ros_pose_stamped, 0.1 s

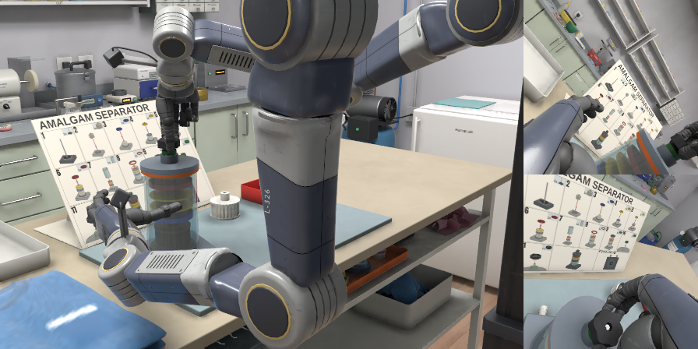R 603 -34 256, 0 0 -100, 77 -63 0, 34, tips 16 23 124, 24 73 125, 6 70 125, -10 40 63, -21 39 57. L 569 64 174, 34 -93 10, -94 -34 0, 96, tips 15 28 114, 21 -122 114, 4 -122 115, -13 -123 112, -28 -118 92. Base. Camera -280 663 515, 65 -70 -28, -73 -68 0
right_pose: {position: {x: 0.6027, y: -0.0337, z: 0.2562}, orientation: {x: 0.904, y: 0.428, z: -0.001, w: 0.002}}
right_gripper: {position: 0.0342}
right_thumb: {thumb_x: 0.0156, thumb_y: 0.0226, thumb_z: 0.1240}
right_index: {index_x: 0.0240, index_y: 0.0731, index_z: 0.1253}
right_middle: {middle_x: 0.0063, middle_y: 0.0704, middle_z: 0.1248}
right_ring: {ring_x: -0.0100, ring_y: 0.0400, ring_z: 0.0632}
right_little: {little_x: -0.0209, little_y: 0.0390, little_z: 0.0567}
left_pose: {position: {x: 0.5688, y: 0.0643, z: 0.1739}, orientation: {x: 0.549, y: -0.384, z: 0.609, w: 0.424}}
left_gripper: {position: 0.0960}
left_thumb: {thumb_x: 0.0151, thumb_y: 0.0283, thumb_z: 0.1137}
left_index: {index_x: 0.0209, index_y: -0.1217, index_z: 0.1141}
left_middle: {middle_x: 0.0041, middle_y: -0.1225, middle_z: 0.1149}
left_ring: {ring_x: -0.0126, ring_y: -0.1229, ring_z: 0.1117}
left_little: {little_x: -0.0283, little_y: -0.1176, little_z: 0.0918}
base: {forward: 0.0000, left: 0.0000, turn_left: 0.000}

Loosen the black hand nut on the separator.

right_pose: {position: {x: 0.6019, y: -0.0324, z: 0.2565}, orientation: {x: 0.899, y: 0.438, z: 0.000, w: 0.000}}
right_gripper: {position: 0.0193}
right_thumb: {thumb_x: 0.0162, thumb_y: 0.0364, thumb_z: 0.1208}
right_index: {index_x: 0.0229, index_y: 0.0625, index_z: 0.1233}
right_middle: {middle_x: 0.0063, middle_y: 0.0639, middle_z: 0.1226}
right_ring: {ring_x: -0.0100, ring_y: 0.0403, ring_z: 0.0608}
right_little: {little_x: -0.0206, little_y: 0.0397, little_z: 0.0546}
left_pose: {position: {x: 0.5689, y: 0.0647, z: 0.1739}, orientation: {x: 0.549, y: -0.384, z: 0.609, w: 0.425}}
left_thumb: {thumb_x: 0.0151, thumb_y: 0.0281, thumb_z: 0.1131}
left_index: {index_x: 0.0209, index_y: -0.1219, index_z: 0.1133}
left_middle: {middle_x: 0.0044, middle_y: -0.1226, middle_z: 0.1151}
left_ring: {ring_x: -0.0127, ring_y: -0.1228, ring_z: 0.1117}
left_little: {little_x: -0.0284, little_y: -0.1188, little_z: 0.0900}
base: {forward: -0.0001, left: 0.0000, turn_left: 0.000}
